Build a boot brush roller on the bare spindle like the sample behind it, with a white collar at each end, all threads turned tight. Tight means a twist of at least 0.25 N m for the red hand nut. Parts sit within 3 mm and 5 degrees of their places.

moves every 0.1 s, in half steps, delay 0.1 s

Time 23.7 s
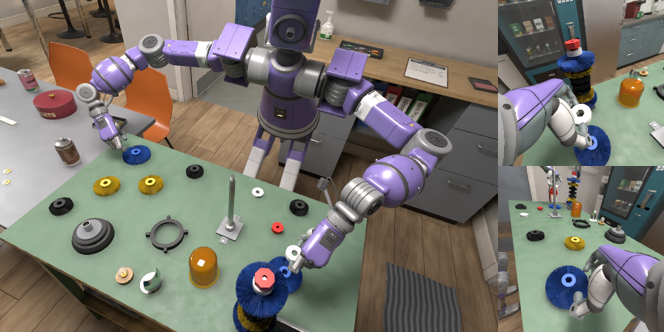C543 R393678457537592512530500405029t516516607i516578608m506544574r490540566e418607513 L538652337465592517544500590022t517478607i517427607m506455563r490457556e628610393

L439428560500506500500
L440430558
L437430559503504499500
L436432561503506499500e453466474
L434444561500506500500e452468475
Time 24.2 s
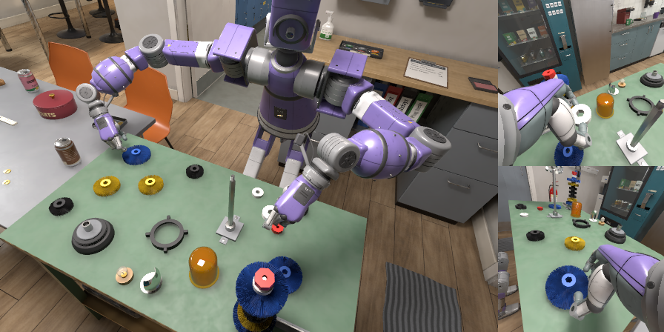C543 R393678457537592512530500405029t516516607i516578608m506544574r490540566e418607513 L521633353466592518547500588022t517478607i517427607m506455563r490457556e620605388

L431456567500506500500e443476475
L431476567e442484477
L436494561500504500500e446488481
L452506544500504500500
L467510530
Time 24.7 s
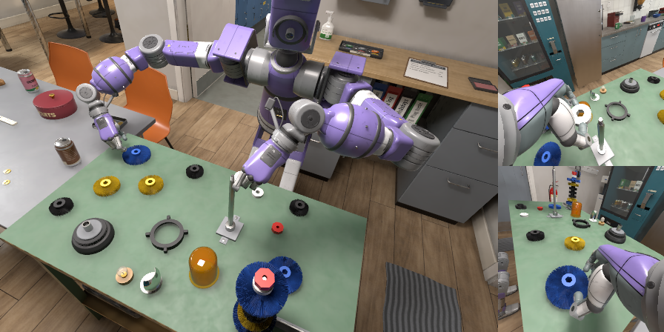C543 R393678457537592512530500405029t516516607i516578608m506544574r490540566e418607513 L503624370467592520551500586022t517478607i517427607m506455563r490457556e606599382

L480510519
L491508511
hold
hold
hold
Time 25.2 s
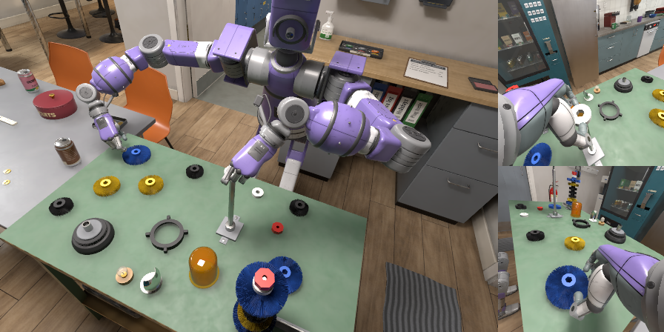C543 R393678457537592512530500405029t516516607i516578608m506544574r490540566e418607513 L498626375467592520552500586022t517478607i517427607m506455563r490457556e601599381

L500502500500502500500
L502504501499502502500
L504508500
L504510500
L500510500
L500512500
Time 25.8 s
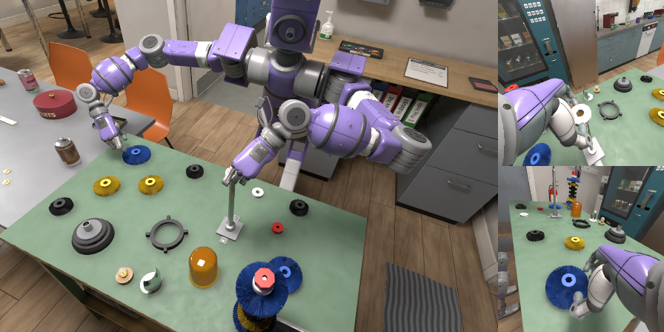C543 R393678457537592512530500405029t516516607i516578608m506544574r490540566e418607513 L499627375466592520552500585022t517478607i517427607m506455563r490457556e602600381

L500512500
L500512500
L500512500
L500512500
L500510500
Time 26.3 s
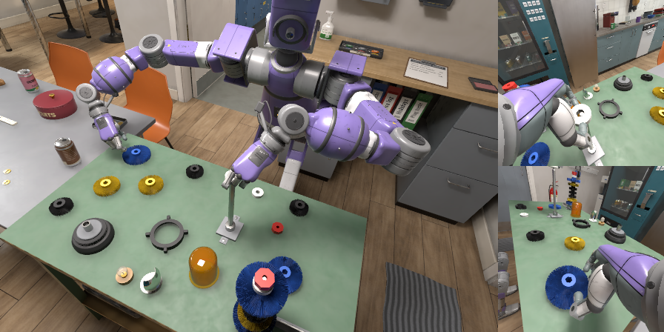C543 R393678457537592512530500405029t516516607i516578608m506544574r490540566e418607513 L499630375467592520552500585022t517478607i517427607m506455563r490457556e602602381

L500510500
L500510500
L500510500
L501510498
hold
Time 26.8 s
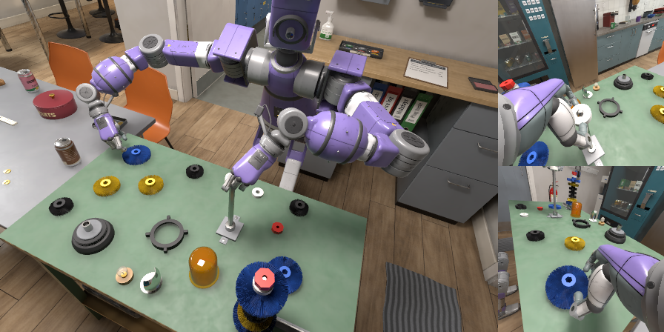C543 R393678457537592512530500405029t516516607i516578608m506544574r490540566e418607513 L499633376466592520553500585022t517478607i517428607m506455563r490457556e603604381

hold
hold
R510508499 L500510500
R523518497 L500526500
R535528494 L500546500
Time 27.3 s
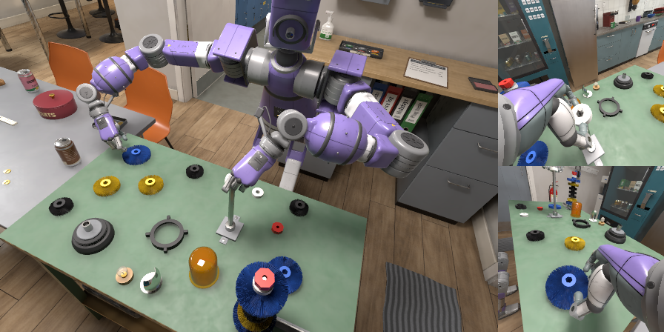C543 R393679457537592512530500405029t516516607i516578608m506544574r490540566e418607513 L499634376466592520553500585022t517479607i517428607m506455563r490457556e603605381

R538532494 L501564498
R529534498 L501578498e506536506
R514530499t500502500i500497500 L500586500e508540507
R505518498t501508500i501491500 L500588500e505542507
R503508499t501512500i501488500 L501590498
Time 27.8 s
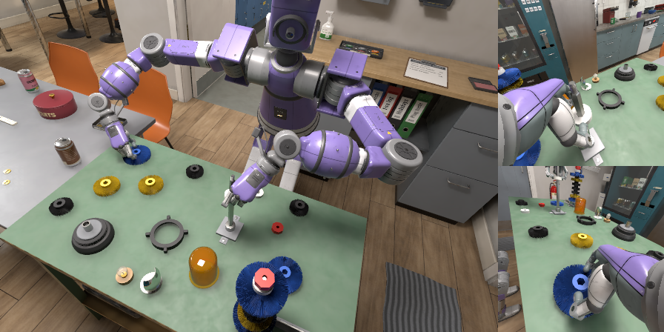C543 R401687456538592512530500405029t516517607i516577608m506544574r490540566e419608515 L499652376467592520553500585022t517479607i517428607m506455563r490457556e604613382

R500502500t501511500i501488500 L500588500t499490497i501508498
R500502500t500504500i500499500 L500588500
Rt499497499i501497498m500500499r500500499 L500582500
Rt499501497i501493496m500500497r500500497 L501570498e499530511
Rt500505497i502490495 L501548498
